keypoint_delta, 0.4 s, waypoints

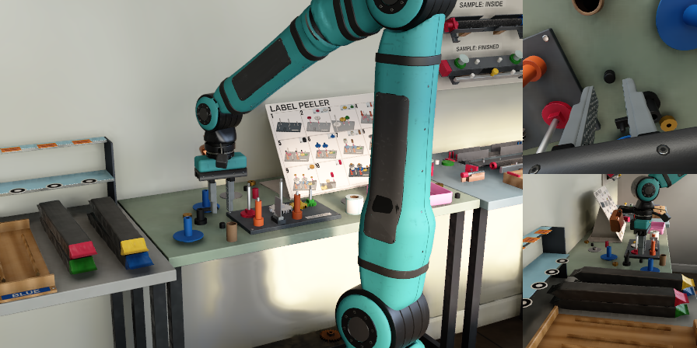R -95 516 1479, 0 100 0, -94 0 -33, 27. Camera 568, 0 28 96, 100 1 0

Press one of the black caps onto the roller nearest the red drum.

R501538500
